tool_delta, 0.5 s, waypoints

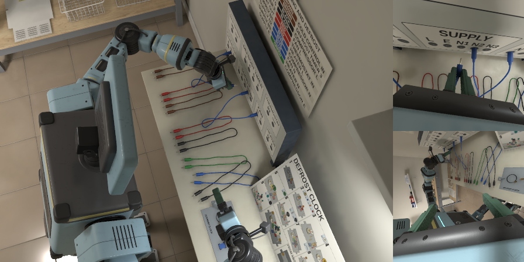R 57 1235 325, -23 55 81, 38 81 -45, 110. L 104 1482 899, 48 88 6, 16 -1 -99, 12. Base. Camera 1623, -2 91 42, 100 2 0

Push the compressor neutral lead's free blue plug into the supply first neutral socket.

L510503526508501487488 B500500500
